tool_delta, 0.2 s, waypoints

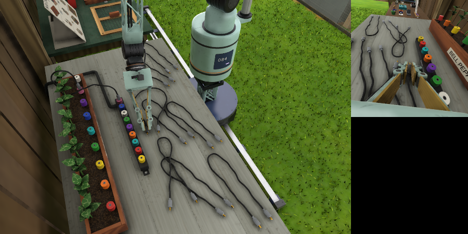R -132 900 664, 17 64 -75, -98 0 -22, 12. Camera 930, 0 79 62, 100 0 0

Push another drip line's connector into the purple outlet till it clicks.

R512501489499501498488
